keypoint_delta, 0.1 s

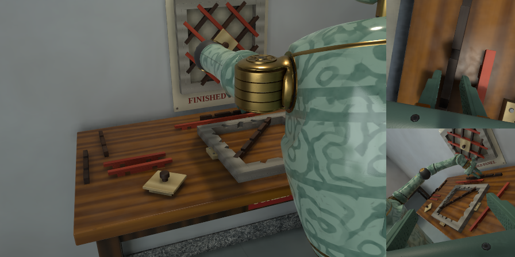R 717 156 928, -93 15 34, 37 39 84, 110. L 170 452 1281, 21 94 25, 28 19 -94, 30. Base. Camera 484, -2 38 92, 100 5 0

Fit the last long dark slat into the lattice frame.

R500500500500500499500499499 L499512502501500501500499501 B500500500
